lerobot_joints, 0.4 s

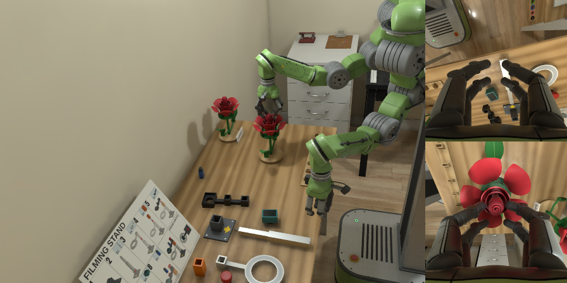R joints -24 24 32 62 105 165 130, 552 16 226, 0 0 -100, 100 -3 0, 34, tips 18 -25 146, 18 25 147, -18 21 146, -18 -22 146. L joints 56 -29 74 67 123 145 -39, 282 496 164, 0 0 -100, 26 97 0, 18, tips 18 17 147, 18 -17 146, -18 -17 147, -18 17 147. Torso joints 755. Base. Camera 197 1406 1094, 35 -75 -56, -93 -33 -14
{"right_j1.pos": -24.3, "right_j2.pos": 24.4, "right_j3.pos": 32.0, "right_j4.pos": 62.0, "right_j5.pos": 104.7, "right_j6.pos": 165.2, "right_j7.pos": 130.5, "right_grip.pos": 27, "right_thumb_x.pos": 18.4, "right_thumb_y.pos": -25.2, "right_thumb_z.pos": 146.2, "right_index_x.pos": 18.4, "right_index_y.pos": 24.6, "right_index_z.pos": 146.6, "right_middle_x.pos": -18.4, "right_middle_y.pos": 21.4, "right_middle_z.pos": 145.6, "right_ring_x.pos": -18.4, "right_ring_y.pos": -21.7, "right_ring_z.pos": 145.6, "left_j1.pos": 56.2, "left_j2.pos": -29.5, "left_j3.pos": 74.1, "left_j4.pos": 66.6, "left_j5.pos": 122.5, "left_j6.pos": 144.8, "left_j7.pos": -38.9, "left_grip.pos": 15, "left_thumb_x.pos": 18.3, "left_thumb_y.pos": 17.0, "left_thumb_z.pos": 146.7, "left_index_x.pos": 18.4, "left_index_y.pos": -17.3, "left_index_z.pos": 146.4, "left_middle_x.pos": -18.4, "left_middle_y.pos": -17.3, "left_middle_z.pos": 146.6, "left_ring_x.pos": -18.4, "left_ring_y.pos": 17.3, "left_ring_z.pos": 146.6, "t1.pos": 754.6, "forward.pos": 0.0, "left.pos": 0.0, "turn_left.pos": 0.0}

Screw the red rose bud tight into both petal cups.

{"right_j1.pos": -24.3, "right_j2.pos": 23.7, "right_j3.pos": 35.0, "right_j4.pos": 59.9, "right_j5.pos": 104.6, "right_j6.pos": 165.4, "right_j7.pos": 130.3, "right_grip.pos": 26, "right_thumb_x.pos": 18.4, "right_thumb_y.pos": -25.0, "right_thumb_z.pos": 146.3, "right_index_x.pos": 18.4, "right_index_y.pos": 24.3, "right_index_z.pos": 146.6, "right_middle_x.pos": -18.4, "right_middle_y.pos": 23.6, "right_middle_z.pos": 146.1, "right_ring_x.pos": -18.4, "right_ring_y.pos": -23.9, "right_ring_z.pos": 146.1, "left_j1.pos": 56.2, "left_j2.pos": -29.5, "left_j3.pos": 74.1, "left_j4.pos": 66.6, "left_j5.pos": 122.5, "left_j6.pos": 144.8, "left_j7.pos": -38.9, "left_grip.pos": 14, "left_thumb_x.pos": 18.2, "left_thumb_y.pos": 16.6, "left_thumb_z.pos": 147.0, "left_index_x.pos": 18.4, "left_index_y.pos": -17.2, "left_index_z.pos": 146.4, "left_middle_x.pos": -18.4, "left_middle_y.pos": -17.2, "left_middle_z.pos": 146.7, "left_ring_x.pos": -18.4, "left_ring_y.pos": 17.2, "left_ring_z.pos": 146.7, "t1.pos": 754.6, "forward.pos": 0.1, "left.pos": 0.0, "turn_left.pos": 0.0}
